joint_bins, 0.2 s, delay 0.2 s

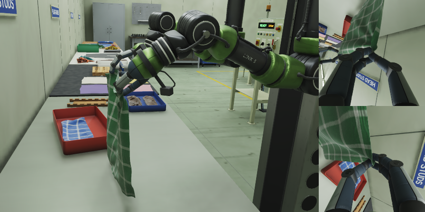R joints -15 -7 123 -3 -94 12, 550 -124 1151, 88 6 -47, 48 -1 88, 0, tips 0 -3 145, 12 6 147, -12 5 147. L joints 6 -7 120 11 -59 -123, 555 160 1157, 45 -64 -62, 74 65 -14, 0, tips 0 1 145, 12 -8 147, -12 -2 146. Torso joints 840. Base. Camera 618 836 1316, -22 -93 -29, -97 22 4

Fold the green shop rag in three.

128 130 124 128 127 129 0 128 128 128 128 128 128 128 128 128 128 128 125 128 131 127 0 128 128 128 128 128 128 128 128 128 128 128 128 128
